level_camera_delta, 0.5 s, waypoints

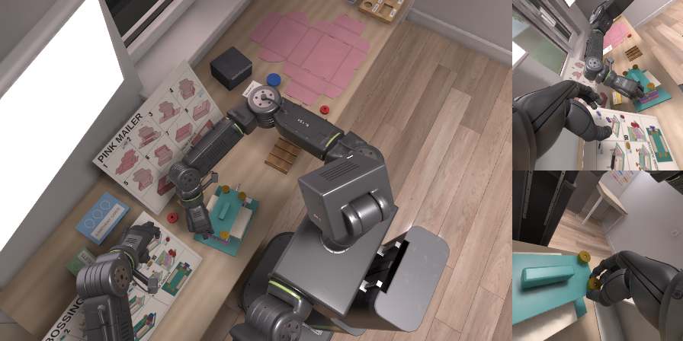R -124 1066 258, 2 100 -5, 31 -5 -95, 15, tips 12 25 105, 22 53 105, 3 51 105, -8 34 49, -18 34 44. L -228 855 160, 0 100 0, -17 0 -99, 40, tips 12 -13 104, 20 -66 105, 6 -66 105, -8 -34 55, -18 -33 50. Base. Camera 1178, 2 92 38, 100 -2 0

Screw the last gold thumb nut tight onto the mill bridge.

R500500499499521500485t505534484i496482493m501487493r499501499l500500499 L500500500500500500499t500501500i500500500m500500500r500500500l500500500 B500500500
